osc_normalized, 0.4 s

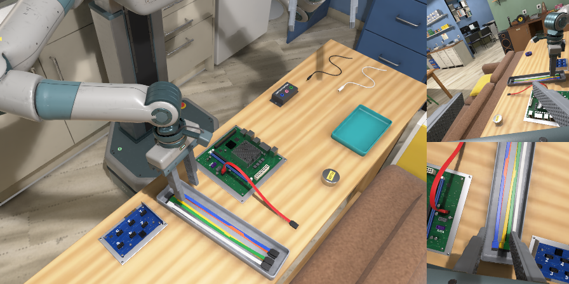R 601 -395 62, 18 2 -98, 13 -99 0, 43. L 631 40 327, 52 -80 -31, -85 -46 -23, 128. Camera 977 -720 832, -43 47 -77, 73 68 2

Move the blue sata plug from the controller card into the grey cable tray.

[0.056, 0.011, 0.378, 0.051, -0.393, 0.001, -0.15, 0.000, 0.000, 0.000, 0.000, 0.000, 0.000, -1.00]
